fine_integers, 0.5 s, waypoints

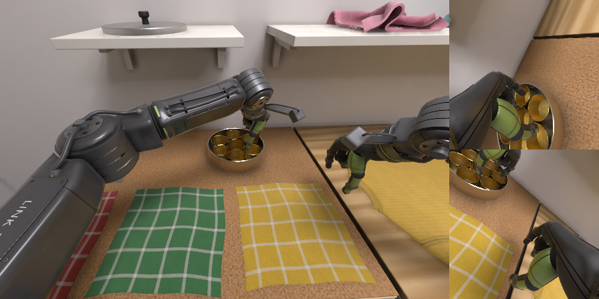R 403 -289 902, 1 0 -100, 100 0 1, 42, tips 15 7 124, 15 86 126, 6 44 74, -10 40 66, -22 40 59. L 580 -121 890, 9 15 -99, -86 50 -1, 40, tips 15 -9 124, 15 -84 125, 6 -44 74, -10 -40 66, -21 -39 59. Base. Head -3 38. Camera 108 -7 1223, 79 -4 -62, -5 -100 0
40311,-28891,90237,22221,22167,92,4229,1495,750,12414,1524,8596,12556,636,4360,7397,-992,4007,6588,-2163,3951,5915,58040,-12090,88958,-14880,25902,1210,3976,1484,-926,12414,1484,-8430,12518,635,-4374,7398,-994,-3987,6598,-2100,-3950,5939,0,0,0,-518,6631

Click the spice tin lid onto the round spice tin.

40313,-28858,90252,22216,22165,89,4223,1492,680,12415,1445,8660,12552,638,4361,7408,-995,3998,6584,-2144,3953,5925,48598,2268,97050,-17368,25360,645,3923,1480,-938,12415,1482,-8352,12524,636,-4375,7409,-997,-3974,6563,-2162,-3959,5885,-21,19,0,-518,6637
